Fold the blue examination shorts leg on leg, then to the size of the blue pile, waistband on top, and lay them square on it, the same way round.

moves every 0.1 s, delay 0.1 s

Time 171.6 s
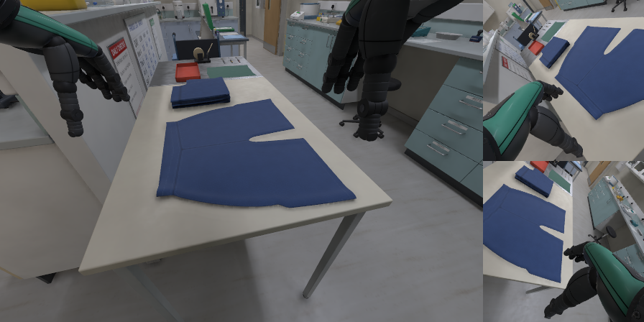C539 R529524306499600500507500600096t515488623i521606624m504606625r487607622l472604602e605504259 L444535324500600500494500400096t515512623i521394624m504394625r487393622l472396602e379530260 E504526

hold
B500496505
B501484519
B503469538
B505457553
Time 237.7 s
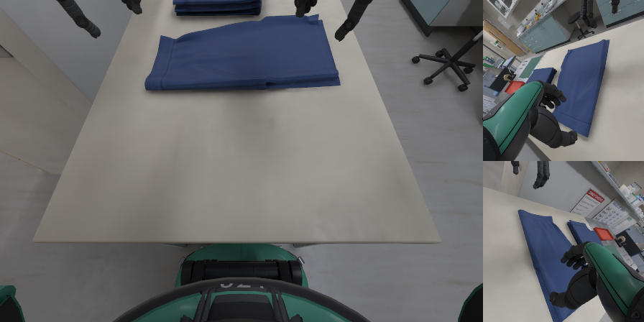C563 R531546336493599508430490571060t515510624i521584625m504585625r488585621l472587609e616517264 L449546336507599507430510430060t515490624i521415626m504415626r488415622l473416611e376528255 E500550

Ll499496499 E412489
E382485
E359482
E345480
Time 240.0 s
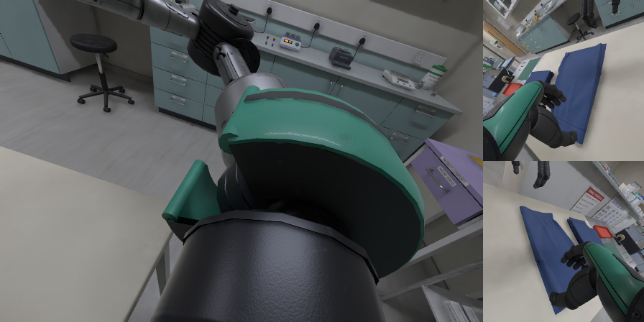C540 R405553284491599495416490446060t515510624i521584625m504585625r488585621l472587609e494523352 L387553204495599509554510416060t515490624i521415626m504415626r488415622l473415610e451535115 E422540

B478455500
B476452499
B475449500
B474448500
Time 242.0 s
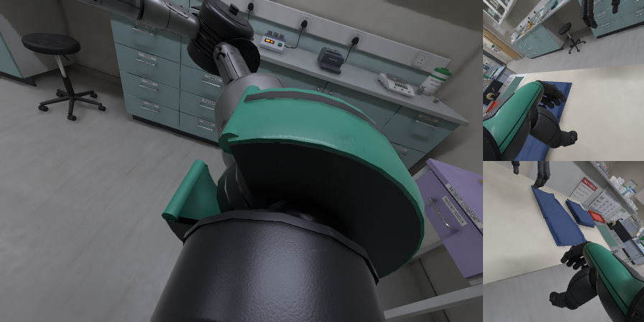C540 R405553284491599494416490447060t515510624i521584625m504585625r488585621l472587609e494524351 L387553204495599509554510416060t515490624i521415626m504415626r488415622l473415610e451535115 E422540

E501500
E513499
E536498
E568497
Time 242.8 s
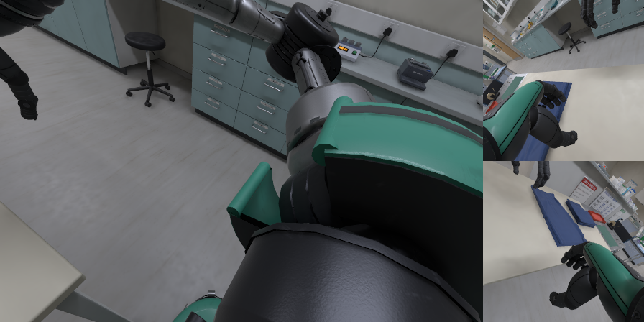C544 R431551314490599498402490481060t515510624i521584625m504585625r488585621l472587609e538522345 L385551246498599510520510402060t515490624i521415626m504415626r488415622l473415610e412534140 E443539

E657492
E646493
E624494
E595495
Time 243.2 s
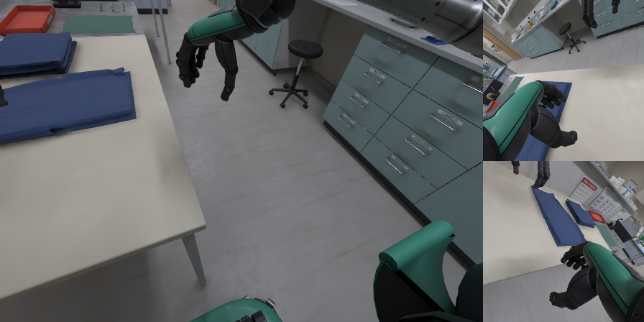C549 R496550338491599505411490544060t515510624i521584625m504585625r488585621l472587609e599521297 L418550311505599509456510411060t515490624i521415626m504415626r488415622l473415610e375532211 E480537

E560497
hold
hold
hold
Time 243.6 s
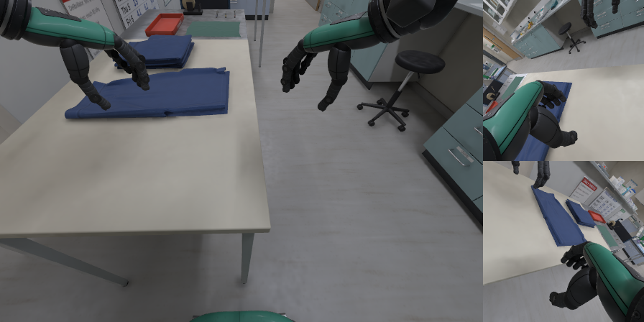C549 R530550333493599507429490570060t515510624i521584625m504585625r488585621l472587609e616521262 L448550332507599507430510429060t515490624i521415626m504415626r488415622l473415610e376532251 E499536

hold
hold
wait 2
B500498503
B499494508
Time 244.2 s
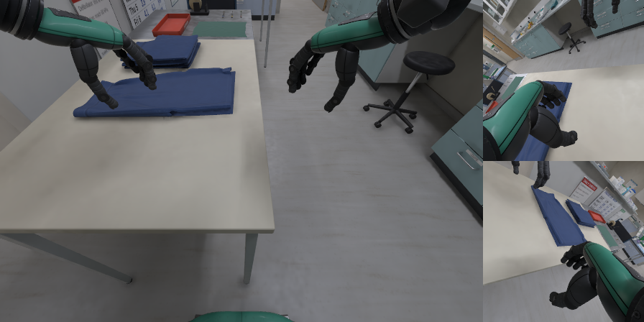C549 R531550333493599508430490571060t515510624i521584625m504585625r488585621l472587609e616521260 L449550333507599507429510430060t515490624i521415626m504415626r488415622l473415610e376532252 E500536

B499490515
B499485522
B499480529
B498476536
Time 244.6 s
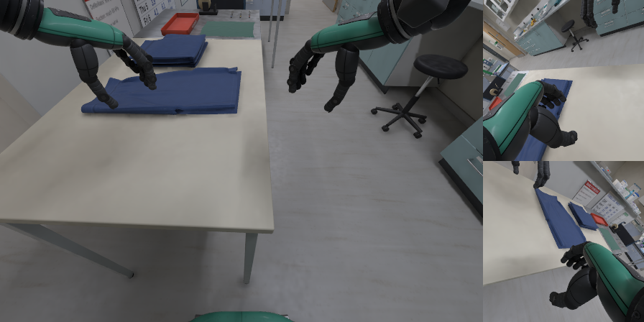C549 R531550333493599508430490571060t515510624i521584625m504585625r488585621l472587609e616521259 L449550333507599507429510430060t515490624i521415626m504415626r488415622l473415610e376532254 E500536

B498472543
B498467549
B498463555
B498460561
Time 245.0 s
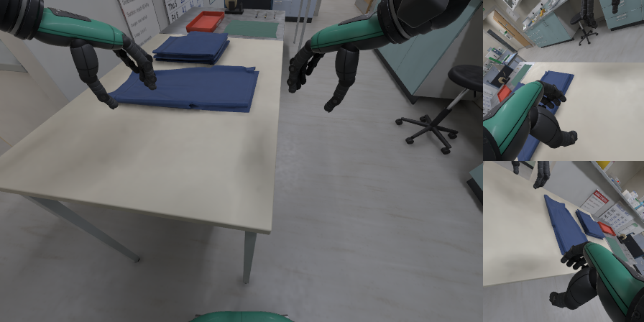C549 R531550333493599508430490571060t515510624i521584625m504585625r488585621l472587609e616521258 L449550333507599507430510430060t515490624i521415626m504415626r488415622l473415610e375532255 E500536

B498456566
B499453570
B499450574
B499448578
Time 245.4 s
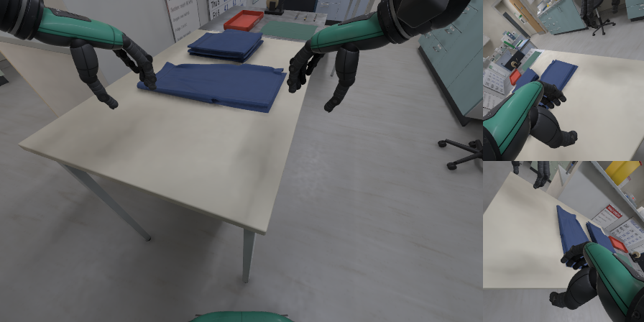C549 R531550333493599508430490571060t515510624i521584625m504585625r488585621l472587609e615521258 L449550333507599507429510430060t515490624i521415626m504415626r488415622l473415610e375532256 E500536

B498446582
B498445584
B498443586
B499442587
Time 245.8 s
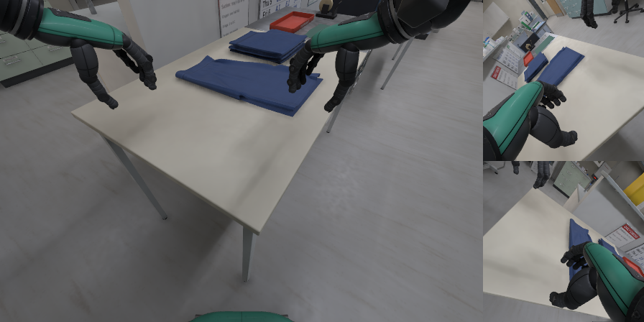C549 R531550333493599508430490571060t515510624i521584625m504585625r488585621l472587609e615521257 L449550333507599507429510430060t515490624i521415626m504415626r488415622l473415610e375532257 E500536

B499441588
B499441588
B499441588
B499442587
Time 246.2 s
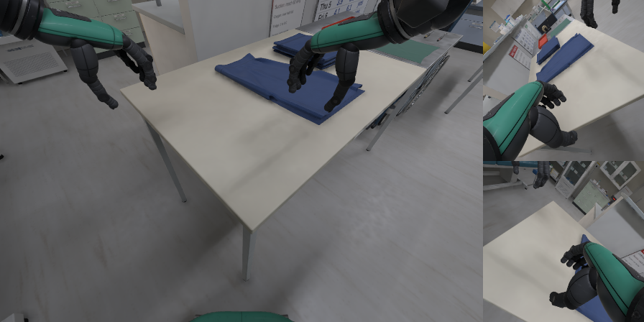C549 R531550333493599508430490571060t515510624i521584625m504585625r488585621l472587609e615521257 L449550333507599507429510430060t515490624i521415626m504415626r488415622l473415610e374532257 E500536

B499443586
B499444584
B498446581
B498449577
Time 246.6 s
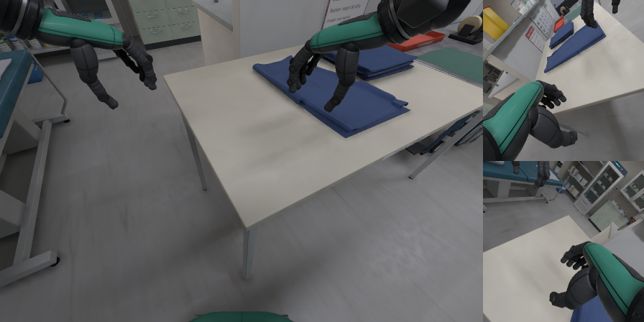C549 R531550333493599508430490571060t515510624i521584625m504585625r488585621l472587609e615521257 L449550333507599507429510430060t515490624i521415626m504415626r488415622l473415610e375532257 E500536

B498451573
B499454569
B498457564
B498461559
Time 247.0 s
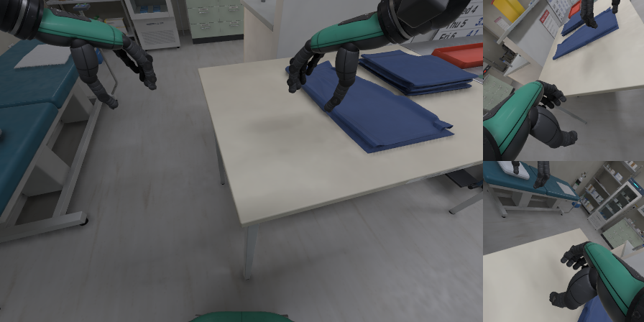C549 R531550333493599508430489571060t515510624i521584625m504585625r488585621l472587609e615521258 L449550333507599507429510430060t515490624i521415626m504415626r488415622l473415610e375532256 E500536

B498464554
B499468548
B498473541
B498478534
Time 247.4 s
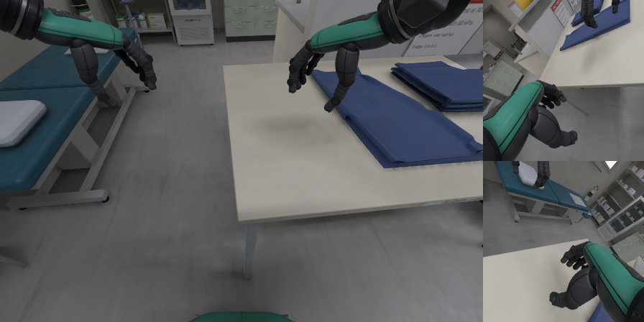C549 R531550333493599508430489571060t515510624i521584625m504585625r488585621l472587609e615521259 L449550333507599507429510430060t515490624i521415626m504415626r488415622l473415610e375532255 E500536

B499482528
B499486521
B499491514
B499495506
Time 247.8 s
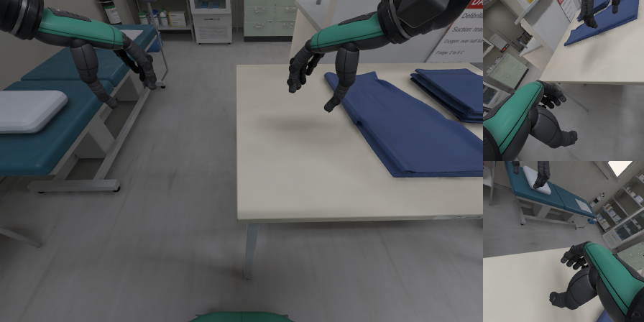C549 R531550333493599507430490571060t515510624i521584625m504585625r488585621l472587609e616521260 L449550333507599507429510430060t515490624i521415626m504415626r488415622l473415610e376532253 E500536

B500496501
B501491500
B503483500
B504475500
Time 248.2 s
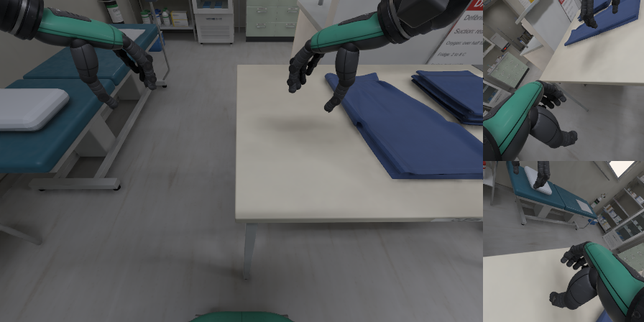C549 R532550333493599508430490571060t515510624i521584625m504585625r488585621l472587609e616521260 L449550333508599507430510430060t515490624i521415626m504415626r488415622l473415610e376532253 E500536

B504468499
B505461499
B506454500
B507448500
